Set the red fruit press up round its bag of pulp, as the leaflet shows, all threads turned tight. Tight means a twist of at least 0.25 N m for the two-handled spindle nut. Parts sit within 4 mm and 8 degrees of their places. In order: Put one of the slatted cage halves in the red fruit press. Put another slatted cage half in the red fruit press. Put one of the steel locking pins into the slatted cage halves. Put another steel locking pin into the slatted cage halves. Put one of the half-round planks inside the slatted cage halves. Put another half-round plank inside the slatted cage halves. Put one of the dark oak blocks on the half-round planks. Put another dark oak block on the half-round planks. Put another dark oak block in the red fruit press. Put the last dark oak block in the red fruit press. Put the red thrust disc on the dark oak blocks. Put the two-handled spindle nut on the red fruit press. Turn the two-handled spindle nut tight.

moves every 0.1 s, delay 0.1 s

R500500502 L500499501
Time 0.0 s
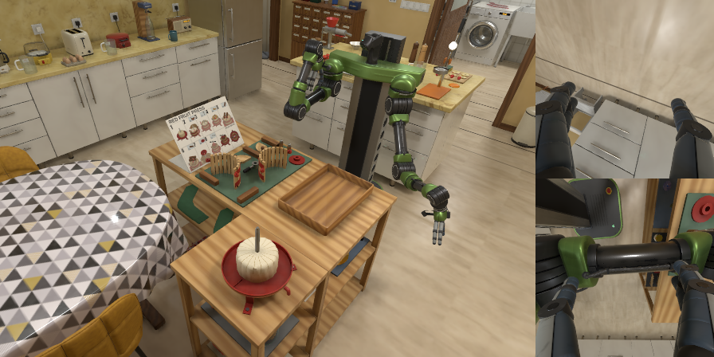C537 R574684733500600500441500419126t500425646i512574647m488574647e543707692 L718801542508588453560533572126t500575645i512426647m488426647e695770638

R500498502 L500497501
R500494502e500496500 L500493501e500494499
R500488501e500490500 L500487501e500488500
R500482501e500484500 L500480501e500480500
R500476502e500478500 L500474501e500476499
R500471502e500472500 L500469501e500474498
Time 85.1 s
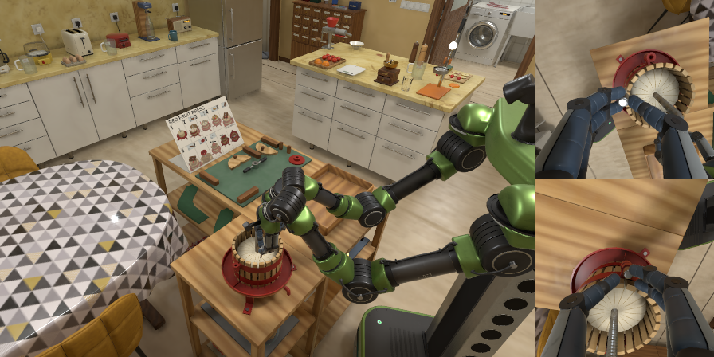C537 R511716475509600504592494462019t500483645i512517646m488522646e595703483 L494698432492600495453501588003t500512644i512492646m488491646e568700409

R502474501m500495500 L459524510498500492500
R501480501 L468522508498500494500
R501488500 L478518506499500497500
L485512504499500498500
L493507503
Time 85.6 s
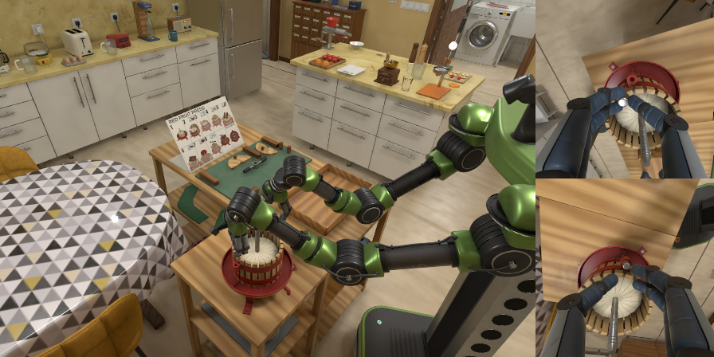C537 R511707475509600504592494462018t500482645i512517646m488517646e592699483 L478708436505600491454510588003t500512644i512492646m488491646e561687410

R502499501
L501500501
hold
hold
L501503500500500501500
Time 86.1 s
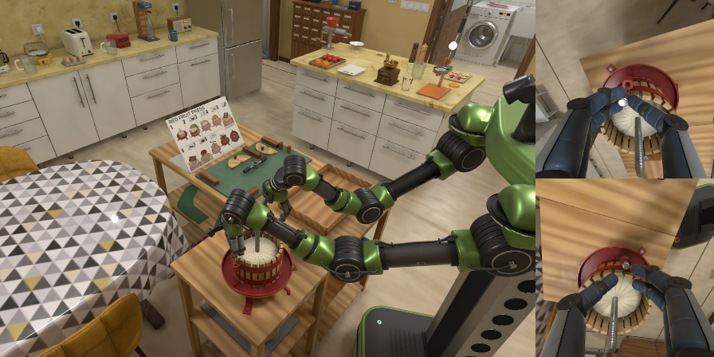C537 R511707475509600504592494462018t500482645i512517646m488517646e592699483 L477709436505599491453510588003t500512644i512492646m488491646e561686411

L501507501
L501510501500500501500
L501510501500500501500
L501509501
L501507501500500501500
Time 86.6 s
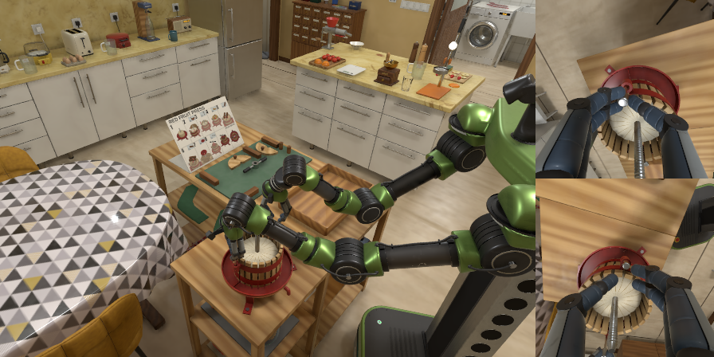C537 R511707475509600504592494462018t500482645i512517646m488517646e592699483 L477713436504600491453510588003t500512644i512492646m488491646e562689410

hold
L502501501
hold
hold
L502505500
L502512500
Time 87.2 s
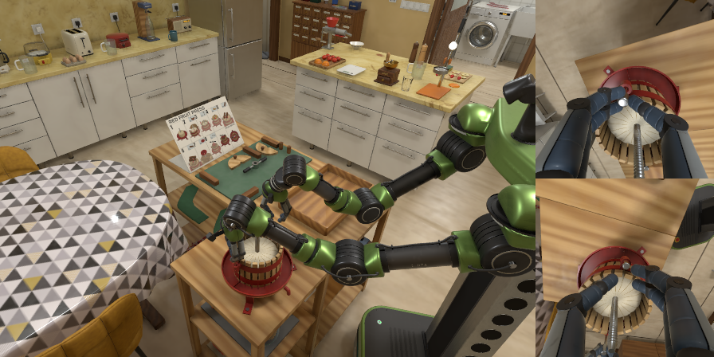C537 R511707475509600504592494462018t500482645i512517646m488517646e592699483 L477714436503600491453509588003t500512644i512492646m488491646e562690410

L502517500
L501517501
L501514501
L501511501
hold
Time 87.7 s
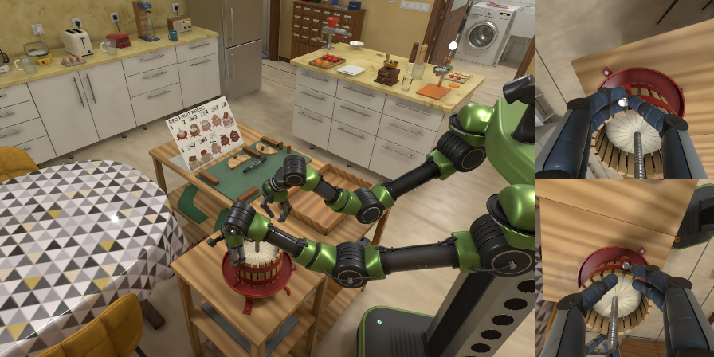C537 R511707475509600504592494462018t500482645i512517646m488517646e592699483 L477721436503600491453510588003t500512644i512492646m488491646e564693410

L501502500
hold
hold
R511499502499500502500 Lt500494498i500505498m500506498
R523499504499500505500 Lt500499500i500500501m500500501
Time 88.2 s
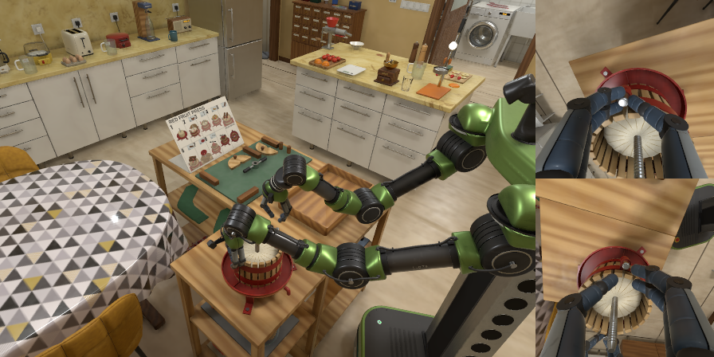C537 R512707475509600504592494462018t500482645i512517646m488517646e593700483 L477722436503600491453509588003t500512644i512492646m488491646e564693410

R537500506499500508500 Lt500502500i500498500m500498500
R544500507499500509500 L502500500t500503500i500497500m500497500
R544500508498500509500 L502494500t500504499i500496499m500496499
R539499507498500508500 L502487500t500503500m500496500
R530499505499500506500 L501480501i500497500
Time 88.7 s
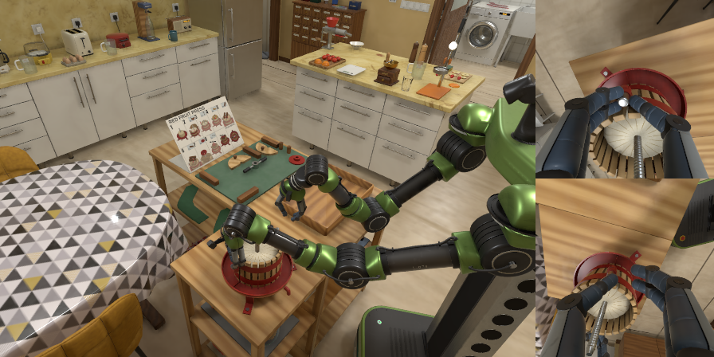C537 R527707478496600502592505462018t500482645i512517646m488517646e605716485 L477722436503600491453510588011t500516644i512489646m488488646e564692410

R521499503 L502477501t500500501i500496500m500497500
R512500502500500501500 L504472500i500496501
L509468499500500501500t500500501m500498501
L525473496502500502500t500501500
L543482492503501504500t500501500m500499500
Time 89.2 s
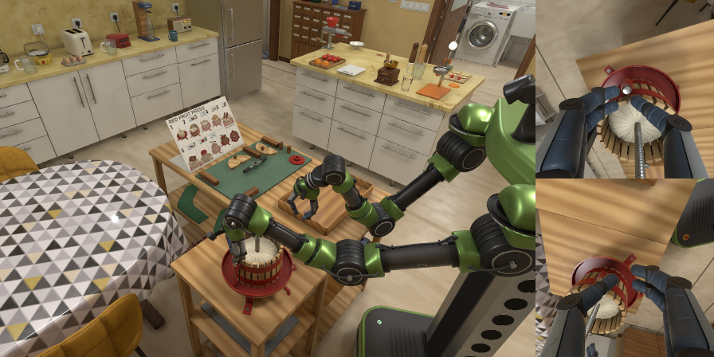C537 R534707479491600501592508462018t500482645i512517646m488517646e608719485 L478710436502600491453509588016t500517645i512484647m488484647e563691410

L558492489503501505500
L565496487503501505500
L567499487504501507500
L567501486505501510500
L567503486505501512500
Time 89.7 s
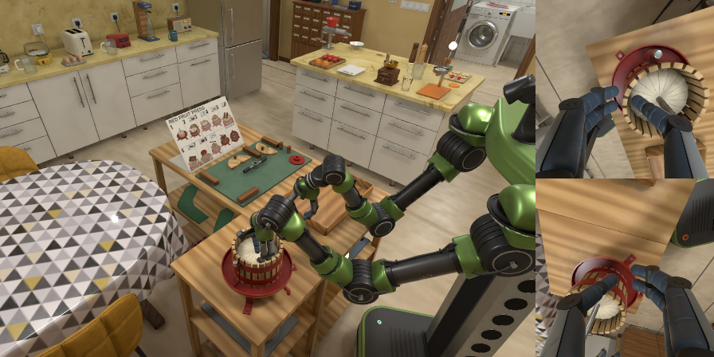C537 R534707479492600501592508462018t500482645i512517646m488517646e608719485 L503707431492600497454499589017t500518645i512484647m488484646e578715406

L566506486505501513500
L564513486504501510500
L562521487503501506500
L557530488502501501500
L553537489501501497500
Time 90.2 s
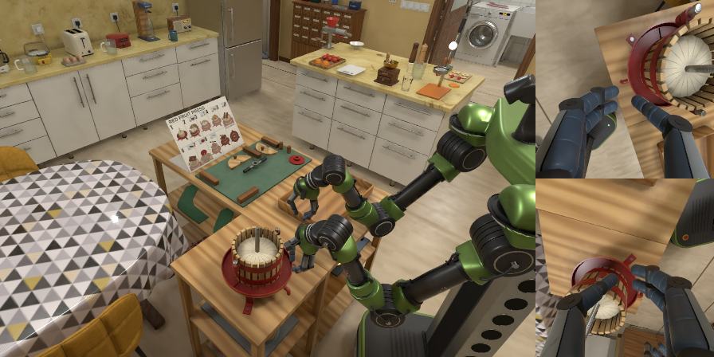C537 R534707479492600501592508462018t500482645i512517646m488517646e608719485 L531712425476597504457485589017t500518645i512484647m488483646e602733400

L547541490500501493500
L542541491499501492500
L536536492
L530530494
L522522495
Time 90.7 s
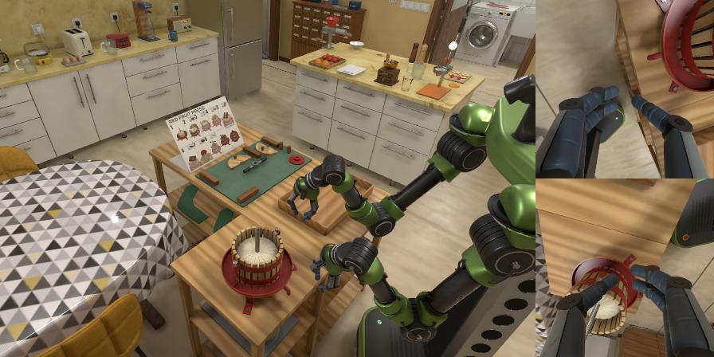C537 R534707479492600501592508462018t500482645i512517646m488517646e608719485 L550730420483598504457489590017t500518645i512484647m488483646e625742396

L515515497
L508508498501500500500
hold
hold
L501499501
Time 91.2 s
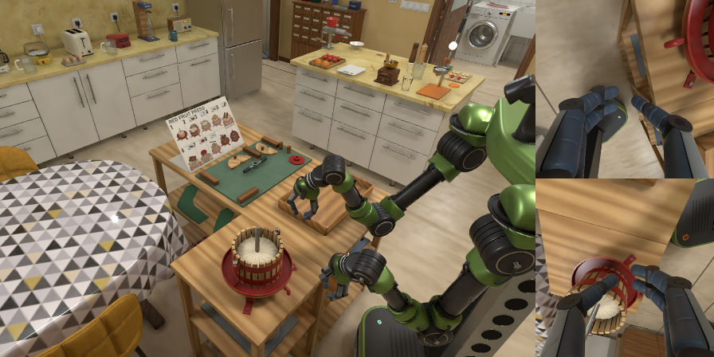C537 R534707479492600501592508462018t500482645i512517646m488517646e608719485 L554735419483598505457488589017t500518645i512484647m488483646e632743395

hold
hold
B497496500
B492488500
B486479501
B480471501
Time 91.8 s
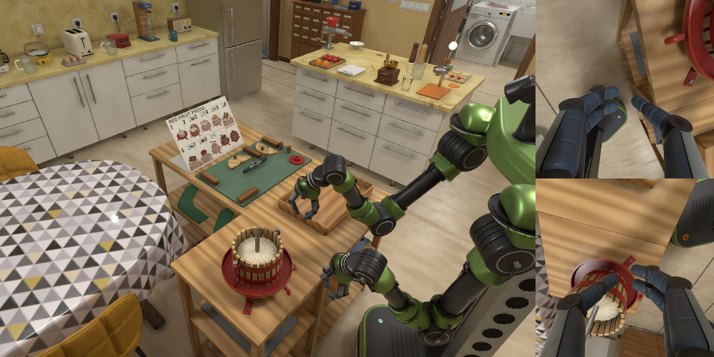C537 R537707482492600501592508462018t500482645i512517646m488517646e612719489 L558735422484599505457488589017t500518645i512484647m488483646e636743399

B475464501
B471457501
B468452501
B465447501
B462445501
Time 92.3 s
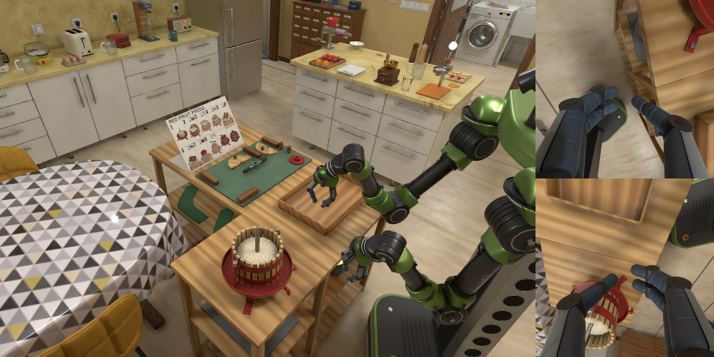C537 R558707501492600501592508462018t500482645i512517646m488517646e632719508 L579735441483598505457488589017t500518645i512484647m488483646e656743418

B461443501
B461442501
B462443502
B463446502
B466449501
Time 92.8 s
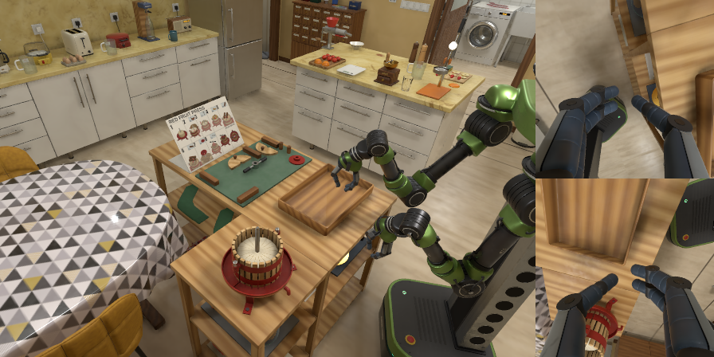C537 R582707523491600501592508463018t500482645i512517646m488517646e653719528 L603735464483598505456488589017t500518645i512484647m488483646e678743438

B469454501
B473460501
B478467501
B483475500
B488483500
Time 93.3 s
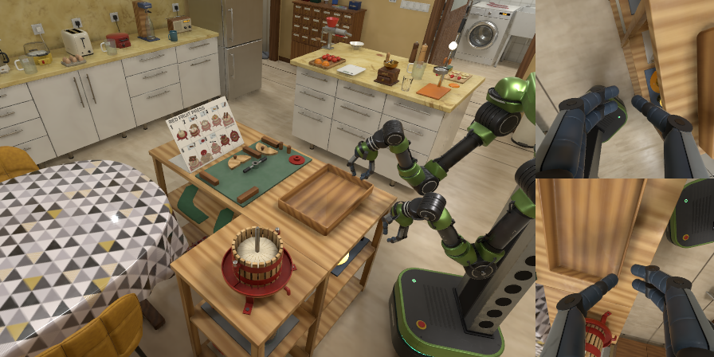C537 R602707543491600501593508463018t500482645i512517646m488517646e676719549 L623735483483598505456488589017t500518645i512484647m488483646e700743459

B494492500
B499495501
B501491501
B501482502
B501473502
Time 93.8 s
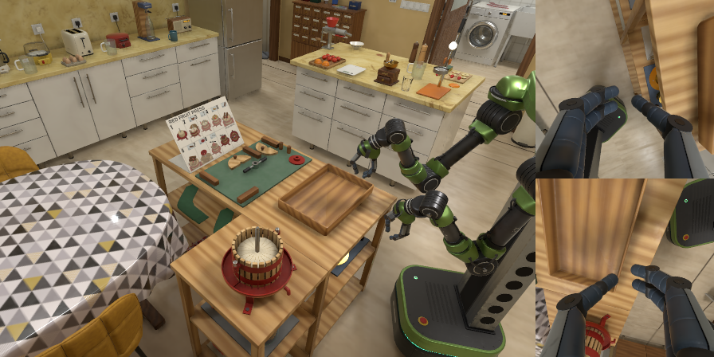C537 R603707546492600502593508464018t500482645i512517646m488517646e678719555 L625735486484598505455488589017t500518645i512484647m488483646e703743465

B501464502
B502456503
B503449504
B503443504
B503439505
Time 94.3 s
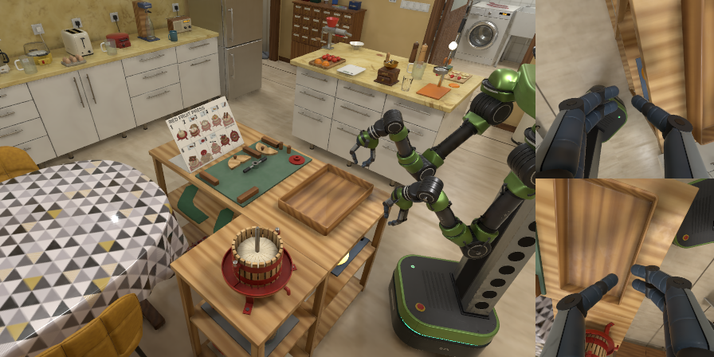C537 R607707566492600501593508464018t500482645i512517646m488517646e680719572 L629735507483598505455488588017t500518645i512484647m488483646e706743482

B503435505
B503431505
B503429505
B503428505
B503428505
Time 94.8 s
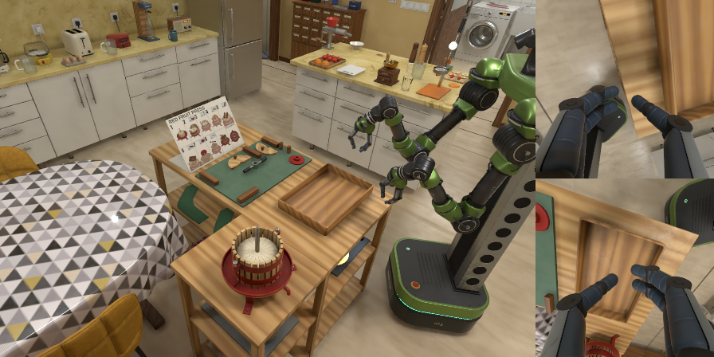C537 R612707603491600501594508466018t500482645i512517646m488517646e686719612 L635735544483598504453488587017t500518645i512484647m488483646e714743523

B504430505
B504433505
B503436505
B502441505
B502447504
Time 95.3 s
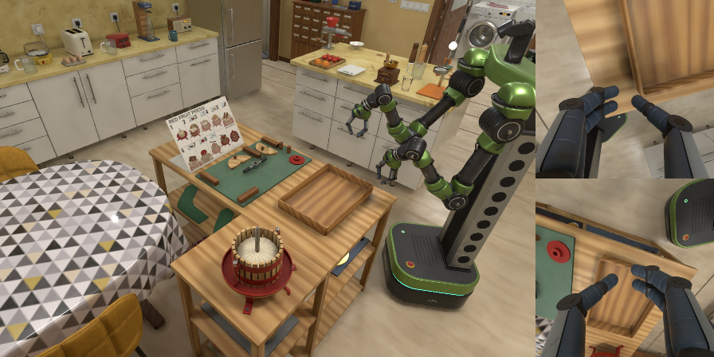C537 R615707635492600500594508468018t500482645i512517646m488517646e689719646 L640735577483598504451488586017t500518645i512484647m488483646e719743557

B502454503
B502461503
B502469502
B501477502
B501486501
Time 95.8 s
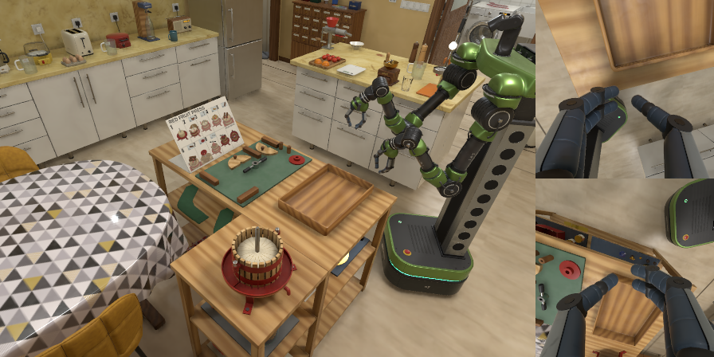C537 R617707653492600500595508469018t500482645i512517646m488517646e691719665 L642735595483598504450488586017t500518645i512484647m488483646e721743576

hold
hold
hold
B502498500
B508494499
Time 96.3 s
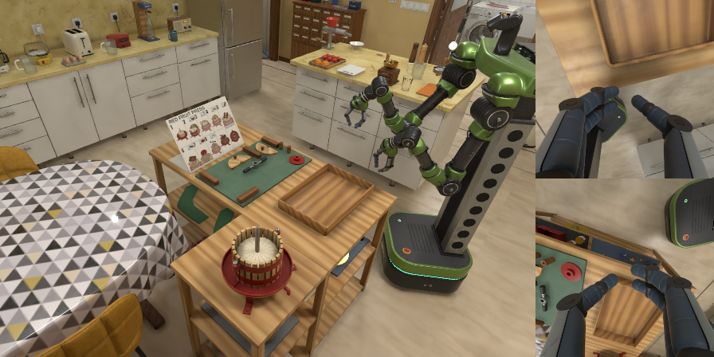C537 R617707653491600501595508469018t500482645i512517646m488517646e691719666 L642735595483598504450488586017t500518645i512484647m488483646e721743578

B517489498
B526485496
B534480495
B541476495
B546473495
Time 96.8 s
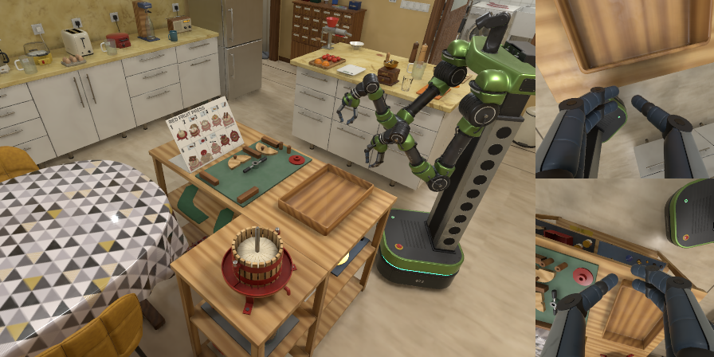C537 R604707667491600501594508468018t500482645i512517646m488517646e678719678 L629735608483598504452488587017t500518645i512484647m488483646e707743589

B551470493
B555467492
B558465492
B560464493
B561464492
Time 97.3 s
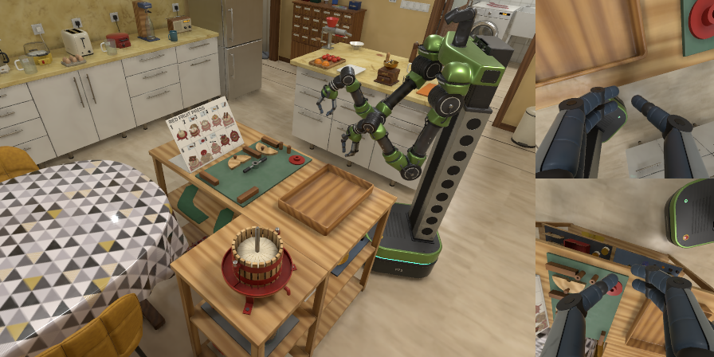C537 R579707693492600501593508465018t500482645i512517646m488517646e653719702 L602735634483598505454488588017t500518645i512484647m488483646e680743613

B560464492
B557466492
B553468493
B549471494
B544474495
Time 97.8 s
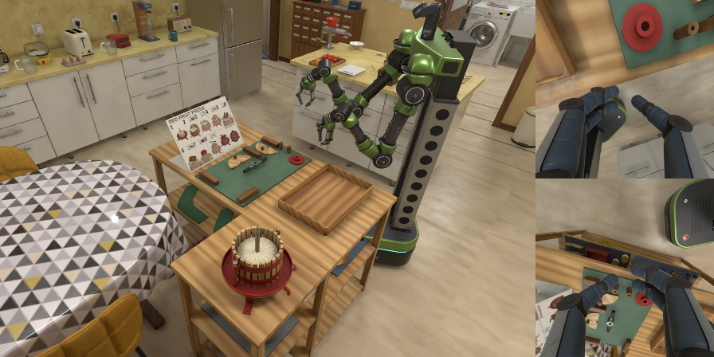C537 R554707720492600501592508463018t500482645i512517646m488517646e629719727 L575735660483598505456488589017t500518645i512484647m488483646e653743637

B537478495
B530482496
B522487497
B513492498
hold
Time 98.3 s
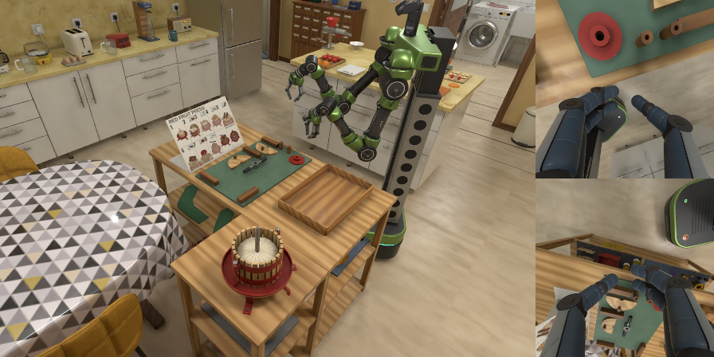C537 R542707734492600501592508461018t500482645i512517646m488517646e617719739 L562735674484599505457488590017t500518645i512484647m488483646e640743649

hold
hold
hold
hold
hold
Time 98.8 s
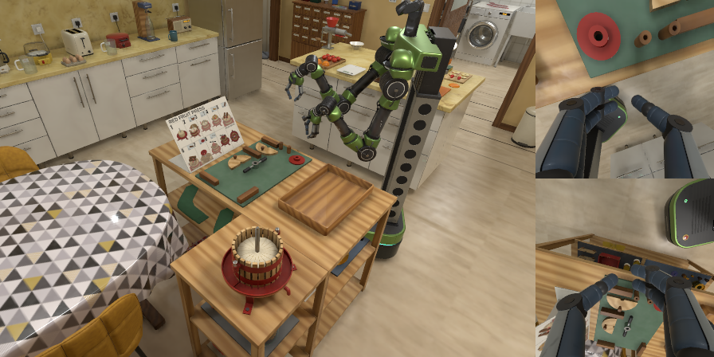C537 R542707733492600501592508461018t500482645i512517646m488517646e617719739 L563735673483598505457488590017t500518645i512484647m488483646e640743649

hold
hold
hold
hold
hold
L490500500501498499500t500505500i500494500m500494500
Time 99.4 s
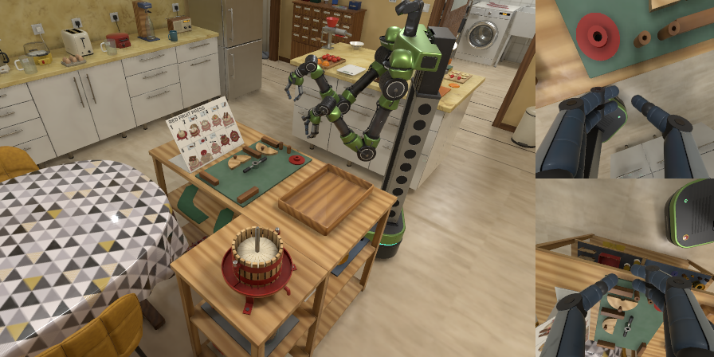C537 R542707733492600501592508461018t500482645i512517646m488517646e617719739 L563735673483598505457488590017t500518645i512484647m488483646e640743649

L479501500502496497500t500514500i500486500m500486500
L465502499502494495500
L456503499503493494500
L447504498503491493500i500496500
L442505498503490492500
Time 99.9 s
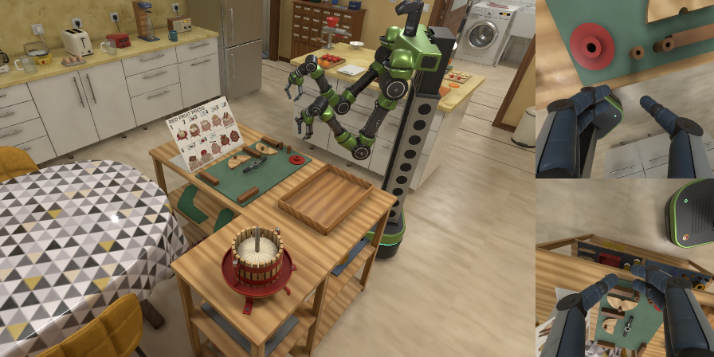C537 R542707733492600501592508461018t500482645i512517646m488517646e617719739 L550736673490599507450488586044t500531645i512471647m488470646e626740649

L439504498503490491500
L439504498503490491500
L438504498503489492500
L439505498503489492500
L441504498502490492500
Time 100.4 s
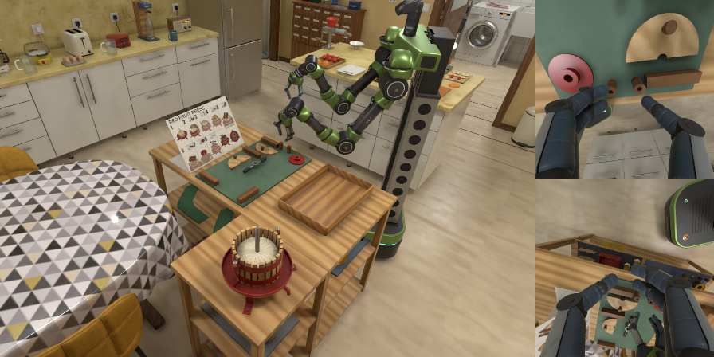C537 R542707733492600501592508461018t500482645i512517646m488517646e617719739 L523739672503599511436493576045t500532645i512470647m488470646e603729650

L445504498502490493500
L453503499501492494500
L462502499501493495500
L473501500501495497500
L482500500500497498500
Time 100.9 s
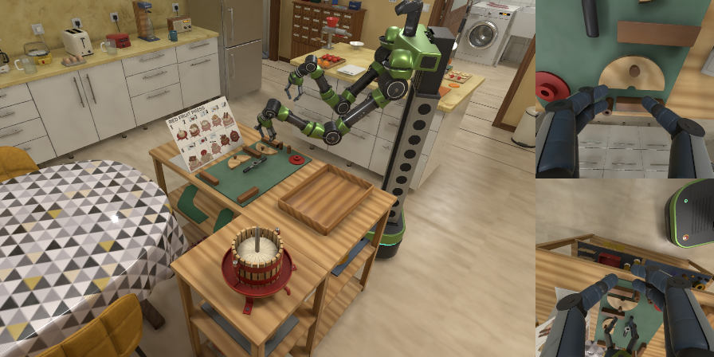C537 R542707733492600501592508461018t500482645i512517646m488517646e617719739 L501741672513598515426500567045t500532645i512470647m488470646e587716649

L491500500500498500500
hold
hold
hold
L500509501t500496500i500504500m500504500
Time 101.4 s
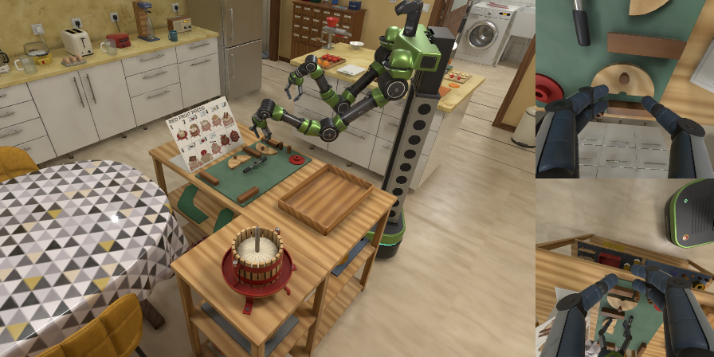C537 R542707733492600501592508461018t500482645i512517646m488517646e617719739 L497741671514598516425500566045t500532645i512470647m488470646e585714649

L499519501t500495500i500505500
L499526501i500505500m500504500
L500526500t500495500i500505500m500504500
L501524500t500495500i500505500m500504500
L501520500500499500500t500495500i500505500m500504500
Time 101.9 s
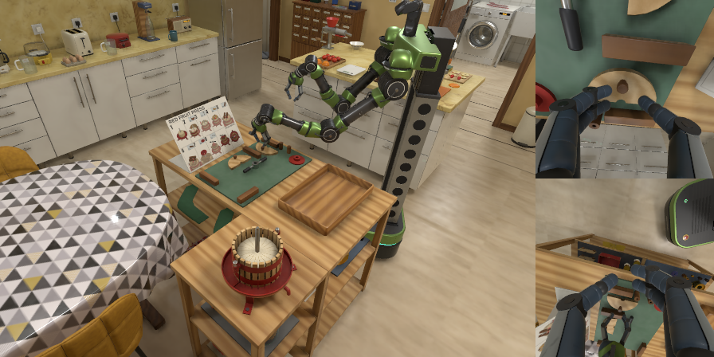C537 R542707733492600501592508461018t500482645i512517646m488517646e617719739 L496750671514598516425500566033t500526645i512476647m488475646e587716649

L501515501t500495500i500505500m500504500
L501510501t500495500i500505500m500504500
L501506501t500495500i500505500m500504500
Lt500495500i500505500m500504500
Lt500495500i500505500m500504500
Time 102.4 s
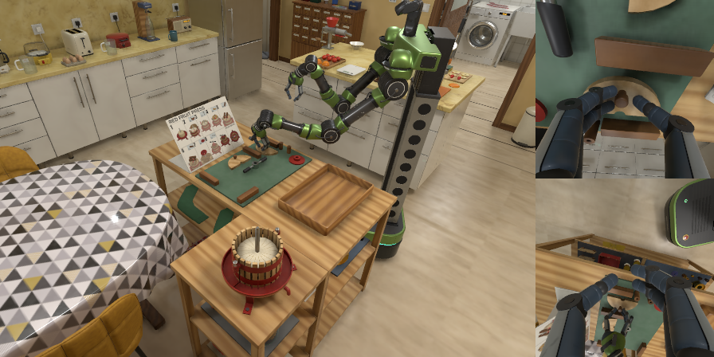C537 R542707733492600501592508461018t500482645i512517646m488517646e617719739 L496756671514598516424500565019t500518645i512483647m488480646e587716649

Lt500495500i500505500m500504500
Lt500495500i500505500m500499500
Lt500495500i500506500
Lt500495498i500504498m500505499
Lt500486493i500511495m500513496
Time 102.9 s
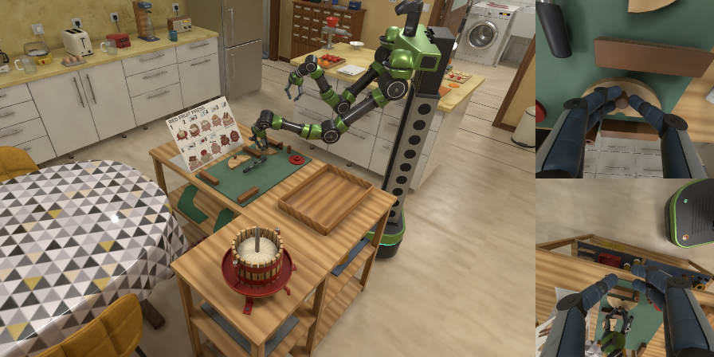C537 R542707733492600501592508461018t500482645i512517646m488517646e617719739 L496756671514598516424500565011t500513646i512488648m488481647e587716649

Lt500485492i500512494m500514496
L501498500500500501500t500483491i500513494m500515494
R502499501499501503500 L498495501500500504500i500511495m500516494
R502500502499503507500 L494490501501500507500t500483491m500518493
R503500502498505511500 L492479502501500509500i500507497m500519493
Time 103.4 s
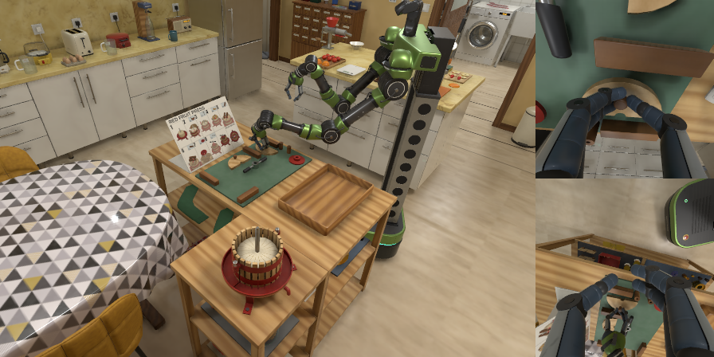C537 R542707733490599501591510461018t500482645i512517646m488517646e618720740 L495755671511598516424498565004t500510644i512495644m488482646e588717649

R504501503497506514500 L492468502502501510500t500482491i500503499m500520492
R505501503495507517500 L496462504502505512500i500501501m500521492
R505501504494508519500 L500462506502510513500m500522491
R504502504494509519500 L503471509502515513500t500480489i500504499m500525489
R504502504493511518500 L505481510501518512500t500479488i500505498m500527488
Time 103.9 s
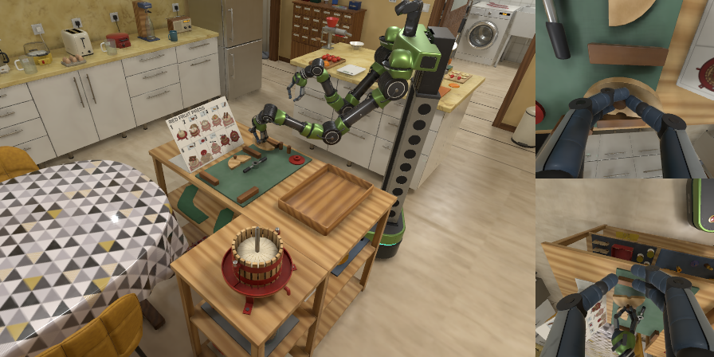C537 R543707734467594497582528450018t500482645i512517646m488517646e629729741 L493742673496598518431484570002t500509643i512497643m488481647e589718649

R504503505492514514500 L505489511501519512500i500505498m500528487
R505503506491516510500 L506491511501519512500t500479488
R505504507490518508500 L506491511501519513500i500504499
R505504507489519507500 L506491511500519513500
R504504507488519507500 L506492511499519513500
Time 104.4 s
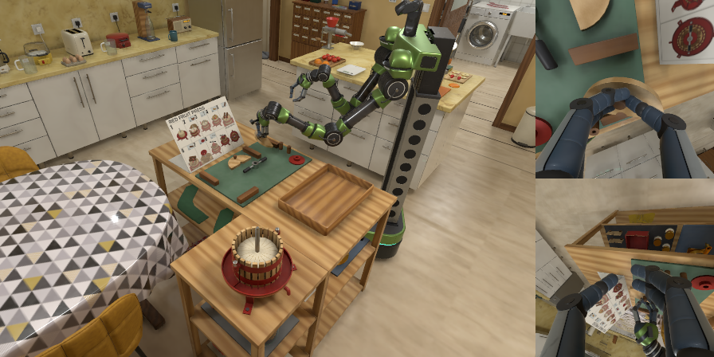C537 R544709736448586495562534429018t500482645i512517646m488517646e637734742 L494737678483596523458472586001t500508643i512498643m488481647e592721649

R504503507487518507500 L506492511499519513500
R504503507487518507500 L506492511499519513500
R505503506487517507500 L505492511498519513500i500502499m500529486
R505504506487517507500 L505492511498518513500
R504504507486517507500 L505492511498518514500
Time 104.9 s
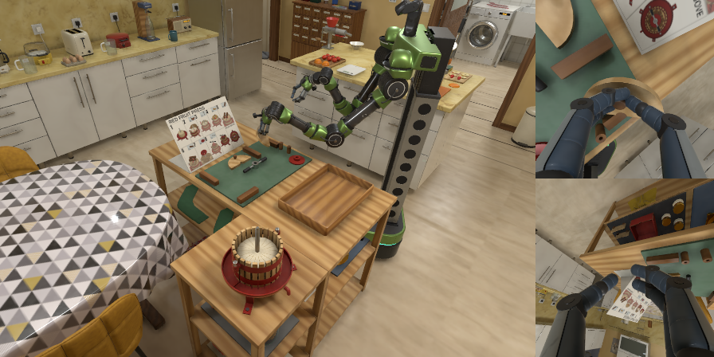C537 R545710739438578495537523410018t500482645i512517646m488517646e641736743 L496734683471592527491469595001t500508643i512498643m488481647e594722649

R504504507486517507500 L506492511497518514500
R504503507485516507500 L506492512497518514500
R505504506485516507500 L506492512496518514500i500501500m500530485
R505504507485516507500 L505492512496517514500
R504503507485515507500 L505492511496517514500
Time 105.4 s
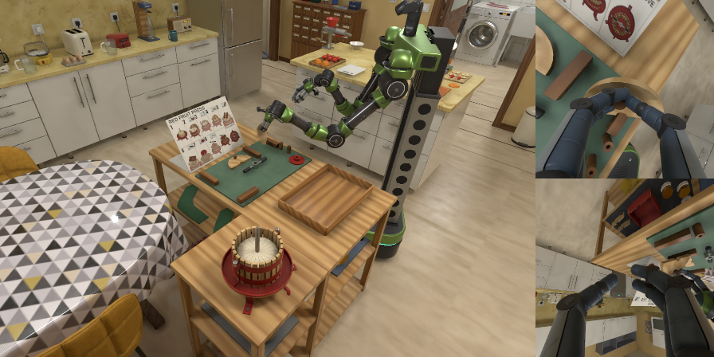C537 R546712742428570495511504401018t500482645i512517646m488517646e645737745 L498731688460585533524475594001t500508643i512498643m488481647e595723650

R504503507484515507500 L505492511496517515500
R504504507483514507500 L506492511495517515500
R505504507483514507500 L506492512495516515500i500500501m500530484
R505504507483514507500 L506492512494516515500
R505504506483513507500 L506493512494515516500
